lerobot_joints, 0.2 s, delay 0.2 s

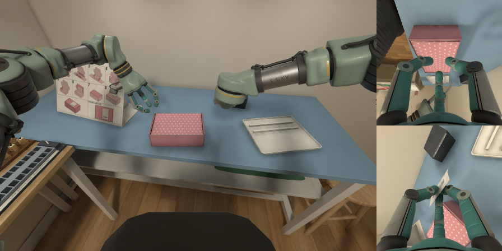R joints 116 24 -123 105 -151 81 83, 658 -150 178, 77 -16 -62, -60 12 -79, 0, tips 0 -9 146, 6 3 145, -6 3 145. L joints 106 26 -112 56 -74 90 26, 638 154 156, 0 -42 -91, 87 45 -21, 29, tips 0 23 147, 20 -11 146, -20 -12 146. Torso joints 255. Base. Head 0 41. Camera 111 0 518, 75 0 -67, 0 -100 0
{"right_j1.pos": 116.1, "right_j2.pos": 24.1, "right_j3.pos": -122.9, "right_j4.pos": 105.3, "right_j5.pos": -151.0, "right_j6.pos": 80.7, "right_j7.pos": 83.1, "right_grip.pos": 0, "right_thumb_x.pos": 0.0, "right_thumb_y.pos": -9.5, "right_thumb_z.pos": 145.8, "right_index_x.pos": 5.9, "right_index_y.pos": 2.9, "right_index_z.pos": 145.2, "right_middle_x.pos": -5.8, "right_middle_y.pos": 3.0, "right_middle_z.pos": 145.1, "left_j1.pos": 105.7, "left_j2.pos": 25.9, "left_j3.pos": -111.8, "left_j4.pos": 55.7, "left_j5.pos": -73.6, "left_j6.pos": 90.1, "left_j7.pos": 25.7, "left_grip.pos": 21, "left_thumb_x.pos": 0.0, "left_thumb_y.pos": 22.5, "left_thumb_z.pos": 146.7, "left_index_x.pos": 19.6, "left_index_y.pos": -11.2, "left_index_z.pos": 146.4, "left_middle_x.pos": -19.6, "left_middle_y.pos": -11.6, "left_middle_z.pos": 146.1, "t1.pos": 255.3, "forward.pos": 0.0, "left.pos": 0.0, "turn_left.pos": 0.0, "pan.pos": -0.1, "tilt.pos": 41.4}

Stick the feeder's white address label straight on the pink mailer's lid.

{"right_j1.pos": 114.8, "right_j2.pos": 13.2, "right_j3.pos": -119.3, "right_j4.pos": 104.7, "right_j5.pos": -150.8, "right_j6.pos": 83.1, "right_j7.pos": 85.7, "right_grip.pos": 0, "right_thumb_x.pos": 0.0, "right_thumb_y.pos": -3.0, "right_thumb_z.pos": 141.8, "right_index_x.pos": -3.0, "right_index_y.pos": -2.1, "right_index_z.pos": 139.4, "right_middle_x.pos": 2.9, "right_middle_y.pos": -1.2, "right_middle_z.pos": 140.0, "left_j1.pos": 104.9, "left_j2.pos": 22.7, "left_j3.pos": -111.5, "left_j4.pos": 52.0, "left_j5.pos": -73.4, "left_j6.pos": 90.5, "left_j7.pos": 25.4, "left_grip.pos": 21, "left_thumb_x.pos": 0.0, "left_thumb_y.pos": 22.8, "left_thumb_z.pos": 146.8, "left_index_x.pos": 20.0, "left_index_y.pos": -11.3, "left_index_z.pos": 146.5, "left_middle_x.pos": -19.8, "left_middle_y.pos": -11.8, "left_middle_z.pos": 146.2, "t1.pos": 255.1, "forward.pos": 0.0, "left.pos": 0.0, "turn_left.pos": 0.0, "pan.pos": -0.2, "tilt.pos": 41.4}
